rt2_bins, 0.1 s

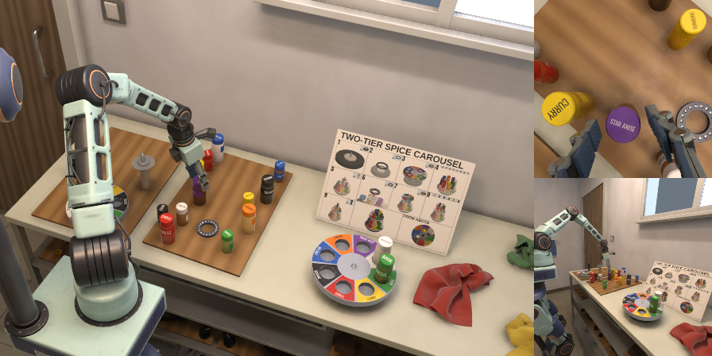R 582 30 116, 19 -13 -97, -57 -82 0, 60. Base. Camera -556 -506 1302, 70 19 -68, 32 -94 6

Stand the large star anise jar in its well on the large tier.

0 128 128 128 128 128 128 145 128 128 128
